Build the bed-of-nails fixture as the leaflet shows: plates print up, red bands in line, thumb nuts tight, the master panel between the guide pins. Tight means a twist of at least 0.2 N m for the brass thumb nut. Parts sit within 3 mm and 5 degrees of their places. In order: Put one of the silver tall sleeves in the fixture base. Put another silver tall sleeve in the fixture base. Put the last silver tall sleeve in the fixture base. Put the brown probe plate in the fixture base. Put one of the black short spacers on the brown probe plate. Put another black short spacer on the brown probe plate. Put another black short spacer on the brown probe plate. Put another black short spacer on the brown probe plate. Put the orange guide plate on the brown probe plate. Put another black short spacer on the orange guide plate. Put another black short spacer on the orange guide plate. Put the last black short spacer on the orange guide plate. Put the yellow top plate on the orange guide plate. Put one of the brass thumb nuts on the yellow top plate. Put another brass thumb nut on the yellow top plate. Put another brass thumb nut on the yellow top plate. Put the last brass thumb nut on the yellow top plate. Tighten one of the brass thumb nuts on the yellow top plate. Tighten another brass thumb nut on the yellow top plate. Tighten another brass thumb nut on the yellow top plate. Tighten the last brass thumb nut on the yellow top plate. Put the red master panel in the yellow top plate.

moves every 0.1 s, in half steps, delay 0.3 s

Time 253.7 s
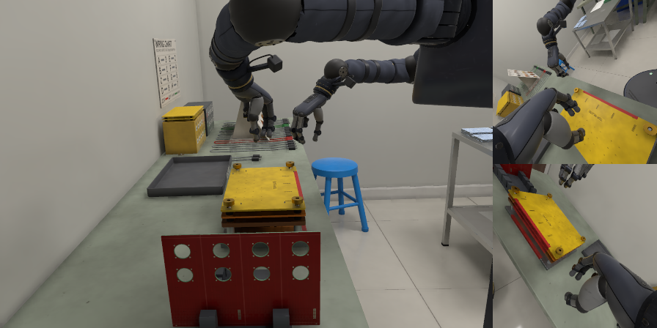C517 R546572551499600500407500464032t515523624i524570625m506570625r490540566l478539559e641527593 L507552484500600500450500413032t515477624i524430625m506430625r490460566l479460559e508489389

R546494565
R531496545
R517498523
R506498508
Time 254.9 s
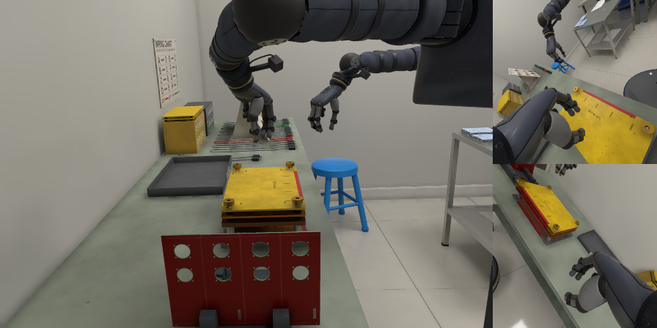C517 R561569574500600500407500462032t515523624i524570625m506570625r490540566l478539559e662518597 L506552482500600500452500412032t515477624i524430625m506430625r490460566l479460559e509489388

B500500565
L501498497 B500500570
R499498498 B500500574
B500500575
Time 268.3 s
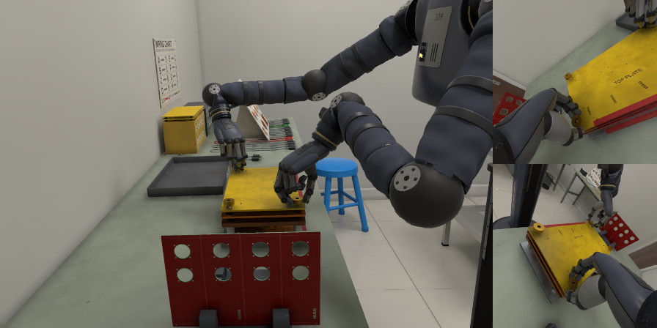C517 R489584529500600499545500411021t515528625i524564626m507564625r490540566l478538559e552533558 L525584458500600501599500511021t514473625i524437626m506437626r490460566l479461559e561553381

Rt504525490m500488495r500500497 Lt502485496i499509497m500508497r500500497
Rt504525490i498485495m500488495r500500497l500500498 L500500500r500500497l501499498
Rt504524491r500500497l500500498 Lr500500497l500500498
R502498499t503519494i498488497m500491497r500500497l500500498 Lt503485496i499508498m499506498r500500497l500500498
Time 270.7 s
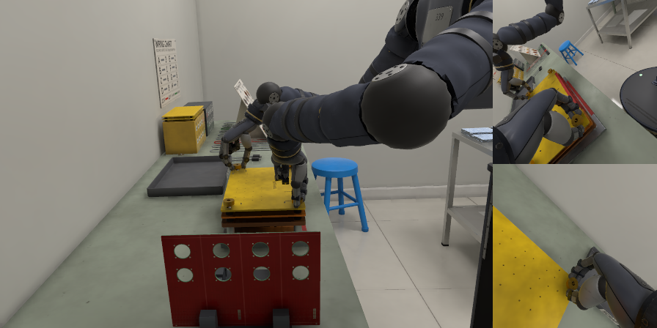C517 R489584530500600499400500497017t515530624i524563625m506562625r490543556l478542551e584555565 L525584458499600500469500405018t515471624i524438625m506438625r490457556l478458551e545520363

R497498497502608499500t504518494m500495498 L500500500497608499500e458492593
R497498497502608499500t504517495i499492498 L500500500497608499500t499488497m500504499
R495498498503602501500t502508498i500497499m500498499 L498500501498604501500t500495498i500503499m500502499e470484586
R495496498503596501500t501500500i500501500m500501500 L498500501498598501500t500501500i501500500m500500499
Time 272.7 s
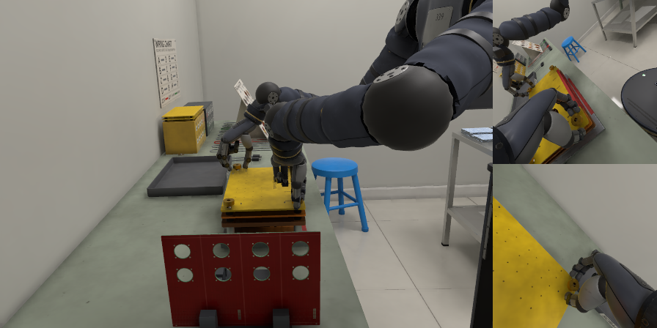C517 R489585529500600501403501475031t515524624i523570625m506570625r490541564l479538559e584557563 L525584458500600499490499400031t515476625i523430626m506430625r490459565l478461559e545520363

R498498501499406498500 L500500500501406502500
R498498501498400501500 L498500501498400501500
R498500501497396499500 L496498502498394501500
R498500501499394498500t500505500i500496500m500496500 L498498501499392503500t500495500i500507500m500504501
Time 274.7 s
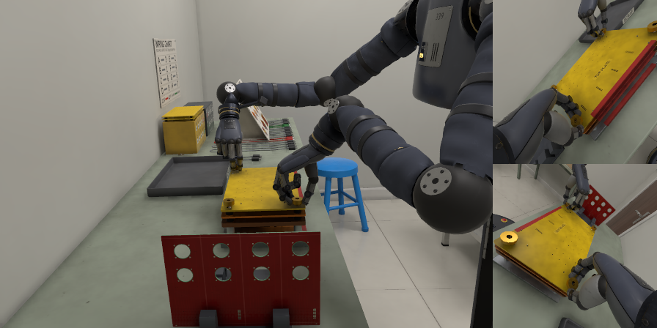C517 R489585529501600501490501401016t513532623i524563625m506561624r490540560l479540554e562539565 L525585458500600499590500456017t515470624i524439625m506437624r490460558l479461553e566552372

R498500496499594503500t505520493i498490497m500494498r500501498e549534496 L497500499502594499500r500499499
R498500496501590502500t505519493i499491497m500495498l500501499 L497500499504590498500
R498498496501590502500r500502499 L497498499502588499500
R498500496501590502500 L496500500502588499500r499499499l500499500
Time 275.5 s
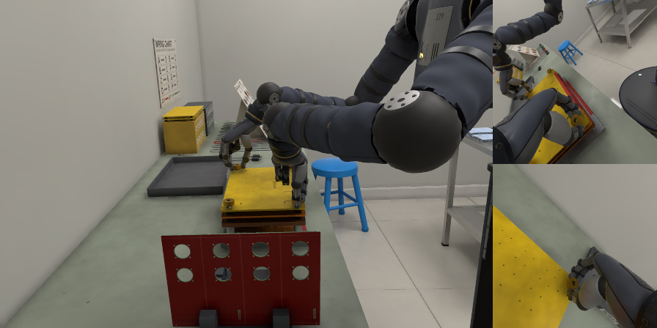C517 R490585529500600500400500498016t513531623i524563625m506562624r490543556l478542551e584555565 L525585458499600499468499405016t516469624i523439625m506437624r490458556l478458551e549527364

R495498498503608501500 L499498503501608497500t500480493i499511497m500508497e450478590
R495498498503608501500t505519493i499491497m500495498 L499498503499608498500t500483494i499509497m500507497
R496498500502604499500t502508498i499496499m500498499 L499500503497602499500t500493498i499504499m500503499e466474585
R496496500502598499500t501499500i500501500m500501500 L499500503497596499500t500501500i499499500m500499500
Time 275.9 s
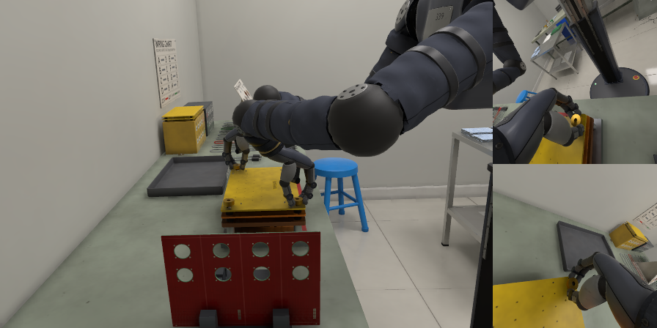C517 R490585529500600499429501570016t513531623i523563625m506562623r490543556l478542551e579562545 L525585458499600501409499458016t516469624i523439625m506437624r490457556l478458551e538526380

R496498500503572501500t501498500i500502500m500501500e457474423 L501498502500574500500t500502500i500498500m500498500
R497498499502534499500t502497500i500504500m500503500 L501500502500536500500t500503500i500497500m500497500
R499500498502486499500t502497500i500504500m500503500 L501502502498486501500t499504500i500497500m500496500
R498500501500434500500i500502500 L503500501497434499500m500497500
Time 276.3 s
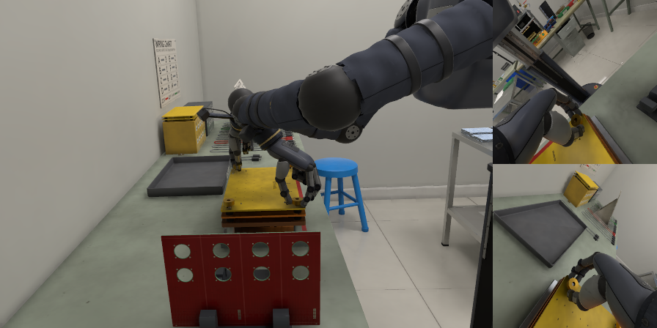C517 R489585529500600499495501600019t512529624i524564625m506563624r490543556l478542551e567559525 L525584458500600500404500529019t517471624i523437625m506436624r490457556l478458551e531521398

R501500502500404500500m500501500 L502500499500404500500i500498500m500499500r500500501e519514430
R503500501500394500500t500498500r500499501l500499501e558524597 L502500499502394499500i500498500m500499500r500501502l500500503
R502500499500392500500t501498501i500501501m500502501r500497503l500500503e553508610 L502500499502392499500i500497500m500499501r500502506l501502505
R502500499500394500500i500502501m500502501r500498506l500499504 L500500500500394500500t499501501m500498501r500501504l501503506
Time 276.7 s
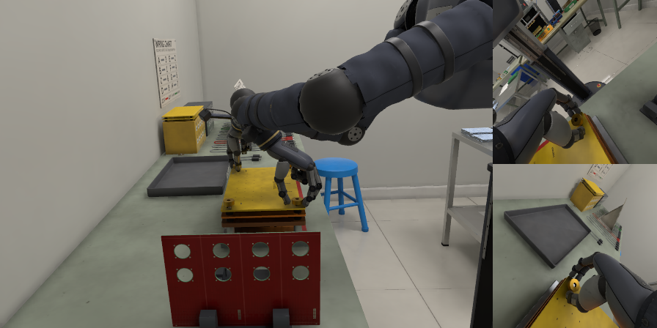C517 R489585529500600500471500596026t514526624i524567625m506566624r490543556l478542551e569560524 L525585458500600499400500506027t516475624i523434625m506432624r490457556l478458551e531522397

R502500499498394501500m500502501 L500500500501394502500r500501506l501502504
R500500500498392501500i500501500r500500503l501497504 L502498499503392501500t499501500m501499500r500501505
R501500502498396501500m500501500r500500502l501498503 L502498499503396501500r500501503l500500502e548498426
R501498502498402501500r500500502l501499503 L500500500502402499500r500500502
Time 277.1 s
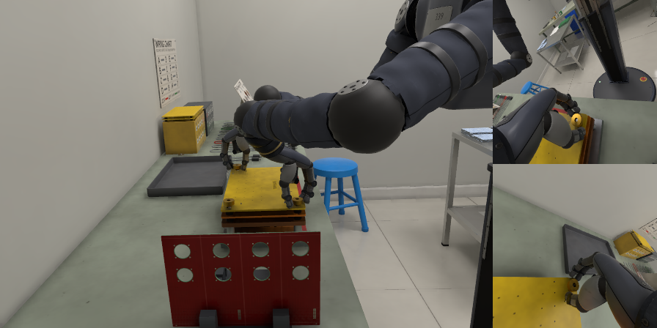C517 R489585529501600501411500545029t514524624i524569626m506568625r490540560l478541554e580563545 L525585458500600499427499432030t516476624i523431625m506431625r490459561l478460557e538525378

R499500503497406499500r500500502 L501500502502406499500e555534460
R499500503497406499500r500500502 L503500503503408501500e574578480
R501500502497404499500 L501500502501404502500e583600505
R501500502497398499500 L499500498499398503500e574594524
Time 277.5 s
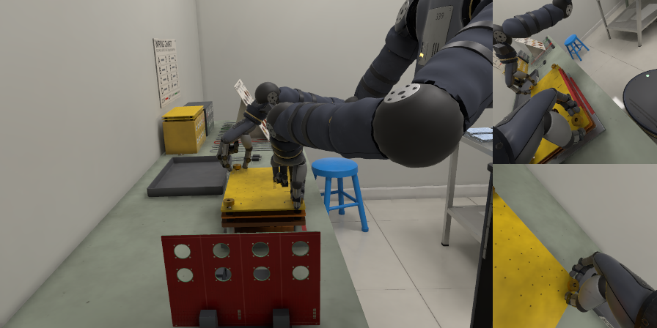C517 R489585529500600501405501470030t515524625i524569625m506569625r490540564l479539558e584556564 L524585458500600499496499400031t515476624i523430625m507430625r490460565l478461559e548525363

R499500503497394499500 L499500498499394503500
R496500502497394499500 L498500501499392503500
R497500499498394501500t500505500i500496500m500497501r500500501l500500501 L496498502498392501500t500497500i501504500m500504500
R500500500500394500500t500506500i500495500m500496501 L498498501500392500500t500496500i501505500m500505500
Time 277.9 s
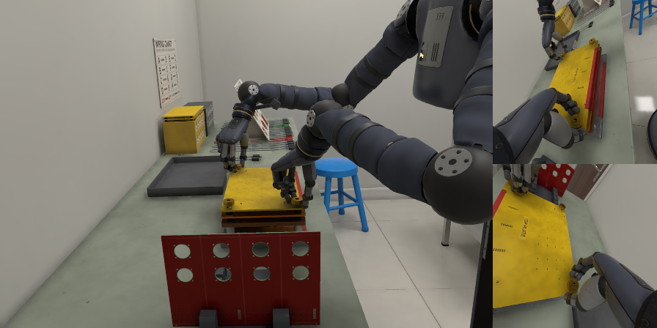C517 R489585529500600501451501413030t515524625i524569625m506569625r490540565l479539559e576546571 L525585458501600500564500423031t515476624i523430625m507430625r490460566l478461559e564543362

R500498500499400498500t500506500i500495500m500495500 L500500500498400501500t500496500i500505500m500505500
R498498501499438498500t500501500i500499500m500499500 L503500501496438502500t500496500i500505500m500505500
Rt501510497i499496499m500496498r500500499l500500499 L503498501498478501500t500496500
Rt502521493i499491497m500492496r500500497l501500497 L502500499498496501500t500499500i500501500m500501500
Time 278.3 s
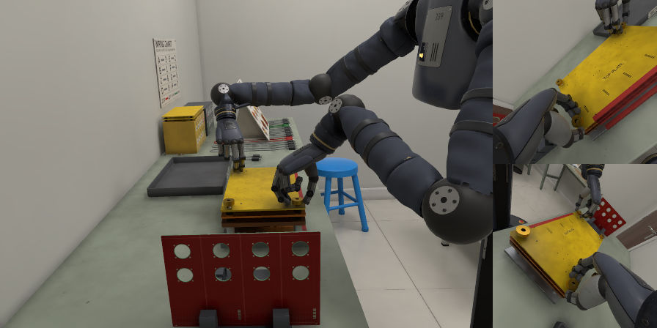C517 R489585529500600500529500404023t515528625i524565625m506566626r490540566l479539559e558537563 L524585458501600501600499494024t515474624i524434625m507434625r490460566l478461559e572559379

Rt501517494i499492497m500493497 Lt501487496i499506498m499507497r500500499l501500499
R501498497t501516494i499492497r500500497l501501497 Lt503474490i498512495m499513493r500500497l501500497
Rt501519493i498491497m500493497r500500497l501500497 Lt503474490
R501498497500506500500t502522492i498489497m500492497 L500498500500508500500t502484495i499507498m500508497r500500497
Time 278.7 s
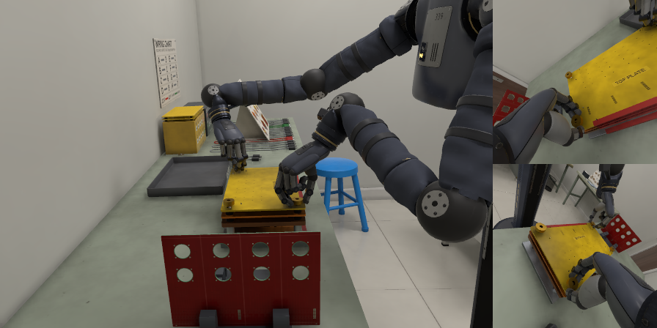C517 R489585529500600500545500411017t516531624i524564625m506563624r490540564l479539558e551532558 L525585458500600500599500512020t515472624i524437626m507436626r490460566l478461559e574564388

R501498497500544500500t502526490i498487496m500490496r500500497l500500498 L500498500500546500500t502482494i498507498m500509497r500500497l501499498e486476449
R501498497501586502500t503529488i498486495m499489495r500500497l500500498 L500498500500586500500t501484495i498506498m500508497l501499498
R501498497501604502500t503528489m499490496 L500500500500602500500r500500497l500499498
R499498498500606500500t504526489i498488496m500491496r499501498l500501498 L500500500502606499500r500499497l500500498
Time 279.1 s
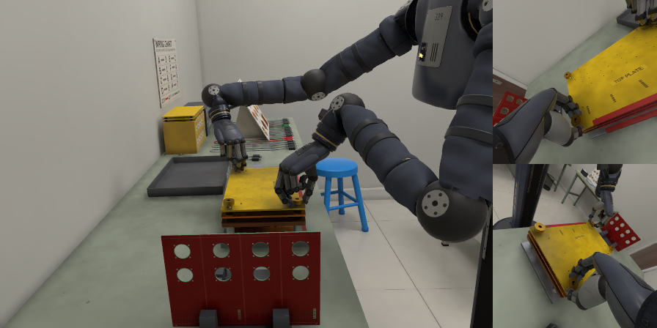C517 R489585529500600500540500408017t515531624i523564625m506562624r491540561l480539555e551533558 L525585458500600500600500505017t515470624i524440625m506437625r490460562l479461556e574563388

R499498498498608501500t504525491i498490497m500492497 L502500499502608499500t500481494i499507498l500500498
R499498498499608503500t504523491m500493497 L501500497502608499500t500482494r500499498l500499498
R498498496499604503500t504521492i499491497m500494497r500501499l500501499e562536507 L500500500502606499500r500499498e440416463
R498498496499602503500t504519494i499492498m500495498 L500500500504602498500e421402485
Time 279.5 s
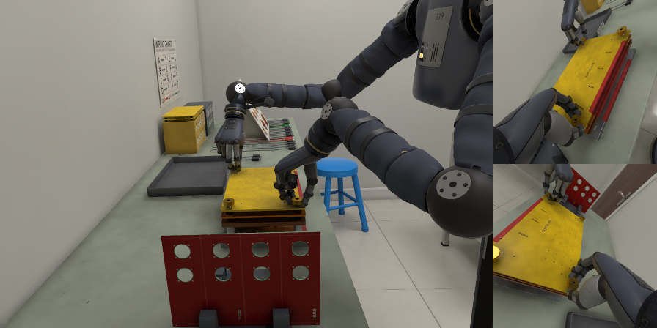C517 R489585529501600501464501407016t514531624i524563625m506562624r490540558l479540552e568542569 L525585458500600499575499434017t516470624i523439625m506437625r490459559l479460553e569552369

R497498497501600502500t504518494i499493498r500501499l500501499 L499500498504598498500e421408505
R497498497501596502500t504517494r500501499 L497500499502594499500t500483495i499506498r500499499l500499499
R497498497501598502500m500495498r500502499 L497500499500596500500
R497498497501604502500 L497500499499602498500t499484495r499499499
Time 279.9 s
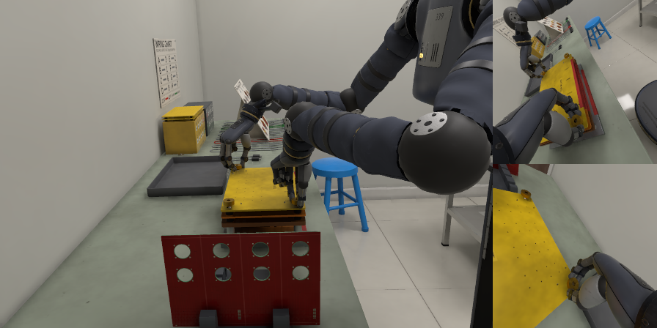C517 R490585529501600500409501459017t514531624i524563625m506562624r490541557l478541551e582550571 L525585458500600499507499400017t516470624i523439625m506437625r490458557l478459552e555533361

R495498498501606502500t505519494m500494498 L498500501499608498500
R496498500502608499500t505521493i498492497m500493497 L498500501501608497500e449488586
R496498500502608499500t506522492 L498500501499608498500
R496498500503608501500t505520493m500494497 L498500501500608500500t498486495i499506498m499508497
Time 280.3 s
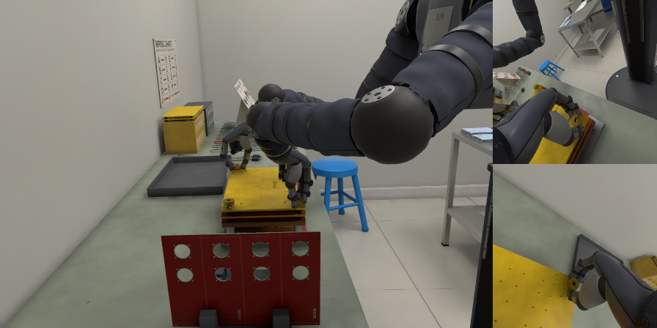C517 R490585529500600499406500533017t513531624i524563625m506563624r490543556l478542551e583559558 L525585458499600499437499422017t516470624i524439625m506437625r490457556l478458551e544526370

R496496500503604501500t503510497i500496499m500497499 L499500503500604500500t499493498i500503499m500504499
R496496500502598499500t500499500i501500500m500500501 L499498503497598499500t500501500i500499500m501500500e473478578
R496496500502580499500t500498500i500502500m500501500e453472418 L499498503497582499500t500502500i500498500m501498500
R497498499502542499500t501497500i500503500m500502500 L501500502498544501500t500503500i500497500m500497500e488482532
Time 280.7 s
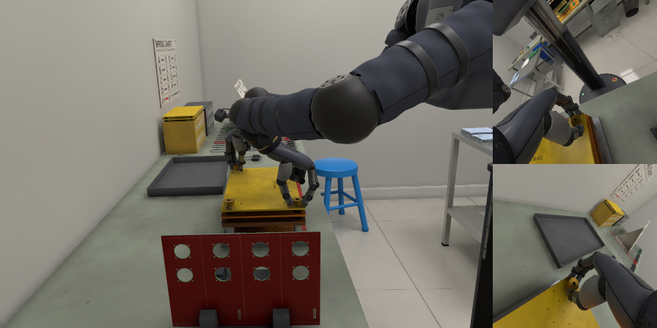C517 R489585529500600499459501591017t513531624i523563625m506563624r490543556l478542551e574562536 L525585458499600501400500492017t516470624i524439625m506437625r489457556l478458551e534524389

R501500497502496499500t501497500i500505500m500504499 L502500499498496501500t500504500i500497500m500497500e493480499
R502500499502444499500t501497500i500503500 L502500499500444500500t499504500i500495500m500496500r500501502l500502502e503492463
R501500502500408500500 L500500500500408500500r500501504l500501502
R501500502500396500500i500501500r500499501l500499501e559526588 L502500499500394500500r501503505l501502505
